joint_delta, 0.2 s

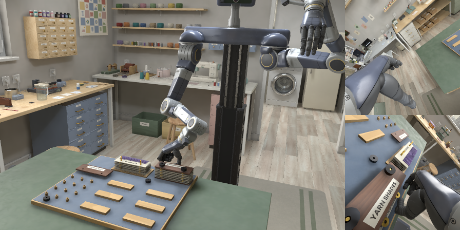R joints 15 27 -61 72 -7 -108 122, 447 -165 864, -1 0 -100, 10 -100 0, 14, tips 18 26 106, 17 67 107, 6 43 75, -10 40 66, -21 39 60. L joints 60 100 -33 91 80 -115 26, 443 324 1412, 0 0 -100, -100 0 0, 96, tips 15 12 123, 21 -106 124, 4 -106 125, -13 -107 122, -28 -104 102. Torso joints 718. Base. Camera 1597 274 1482, -90 -34 -29, -36 93 3

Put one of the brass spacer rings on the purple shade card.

R496498503472499527505501t500500500i500500500m500500500r500500500l500499499
